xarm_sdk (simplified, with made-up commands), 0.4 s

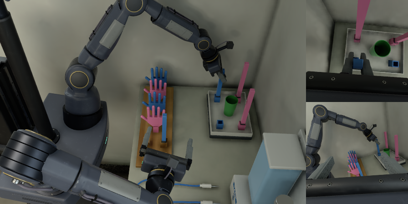R 448 -97 368, -2 100 -7, 98 0 -21, 110. L 603 414 166, 50 7 -86, 14 -99 0, 15. Base. Camera 518 -654 1112, -14 67 -73, 98 20 -1
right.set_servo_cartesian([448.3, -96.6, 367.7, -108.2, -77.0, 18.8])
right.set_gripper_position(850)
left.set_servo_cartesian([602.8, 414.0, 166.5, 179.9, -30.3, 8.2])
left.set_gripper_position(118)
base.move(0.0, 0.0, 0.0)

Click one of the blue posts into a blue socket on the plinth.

right.set_servo_cartesian([448.0, -97.1, 367.5, -108.2, -77.1, 18.7])
left.set_servo_cartesian([603.0, 414.3, 168.5, 179.9, -30.2, 8.2])
left.set_gripper_position(311)
base.move(0.0, -0.1, 0.0)
